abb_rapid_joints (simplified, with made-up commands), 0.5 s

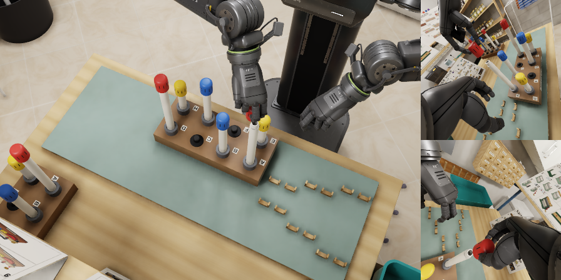R joints 109 29 -87 97 89 -69 32, 529 -5 350, 0 -1 -100, 77 64 -1, 23, tips 14 20 105, 20 56 105, 5 55 106, -9 36 47, -19 35 42. L joints 126 55 -116 127 89 -49 34, 450 123 272, 0 0 -100, -76 65 0, 42, tips 12 -12 104, 20 -67 105, 5 -67 105, -9 -33 55, -18 -32 50. Torso joints 735. Base. Camera 996 155 1155, -40 -23 -89, -45 89 -3
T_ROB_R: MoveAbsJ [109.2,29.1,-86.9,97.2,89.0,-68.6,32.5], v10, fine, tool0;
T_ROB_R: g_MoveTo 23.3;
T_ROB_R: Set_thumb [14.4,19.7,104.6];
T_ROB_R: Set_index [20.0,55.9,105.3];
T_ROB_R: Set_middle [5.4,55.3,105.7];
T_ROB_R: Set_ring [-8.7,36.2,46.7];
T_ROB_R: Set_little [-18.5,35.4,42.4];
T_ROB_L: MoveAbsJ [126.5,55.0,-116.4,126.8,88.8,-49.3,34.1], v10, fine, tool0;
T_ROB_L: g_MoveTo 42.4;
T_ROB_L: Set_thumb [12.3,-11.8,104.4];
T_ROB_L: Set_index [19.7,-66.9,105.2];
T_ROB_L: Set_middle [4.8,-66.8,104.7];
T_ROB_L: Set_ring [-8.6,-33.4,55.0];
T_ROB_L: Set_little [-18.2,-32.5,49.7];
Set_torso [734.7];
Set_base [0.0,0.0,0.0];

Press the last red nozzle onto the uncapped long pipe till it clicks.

T_ROB_R: MoveAbsJ [109.4,28.8,-88.7,98.4,88.4,-66.4,33.9], v30, fine, tool0;
T_ROB_R: g_MoveTo 7.9;
T_ROB_R: Set_thumb [14.8,37.7,99.7];
T_ROB_R: Set_index [18.5,46.9,103.0];
T_ROB_R: Set_middle [5.3,46.2,102.6];
T_ROB_R: Set_ring [-9.1,35.6,46.6];
T_ROB_R: Set_little [-18.1,35.0,42.7];
T_ROB_L: MoveAbsJ [126.6,55.1,-116.3,126.8,89.0,-49.4,34.0], v10, fine, tool0;
T_ROB_L: g_MoveTo 41.9;
T_ROB_L: Set_thumb [12.4,-11.1,104.4];
T_ROB_L: Set_index [19.7,-67.1,105.2];
T_ROB_L: Set_middle [4.8,-66.7,104.7];
T_ROB_L: Set_ring [-8.6,-33.5,55.2];
T_ROB_L: Set_little [-18.0,-32.5,49.8];
Set_torso [733.6];
